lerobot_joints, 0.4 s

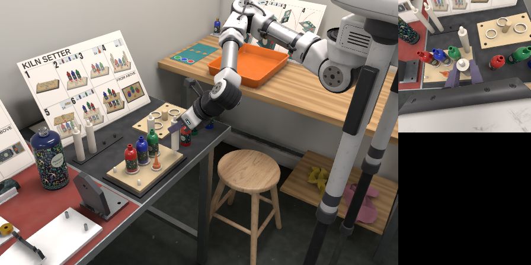R joints 3 104 -101 132 -129 92 118, 563 355 932, 69 20 -70, 27 -96 0, 23. Torso joints 634. Camera -136 999 1564, 56 -60 -57, -72 -69 3
{"j1.pos": 2.8, "j2.pos": 104.0, "j3.pos": -101.3, "j4.pos": 132.4, "j5.pos": -128.7, "j6.pos": 92.4, "j7.pos": 118.0, "grip.pos": 21, "t1.pos": 634.3}

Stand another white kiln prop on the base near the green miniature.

{"j1.pos": 2.8, "j2.pos": 103.6, "j3.pos": -101.8, "j4.pos": 132.4, "j5.pos": -129.3, "j6.pos": 92.3, "j7.pos": 118.2, "grip.pos": 0, "t1.pos": 634.3}
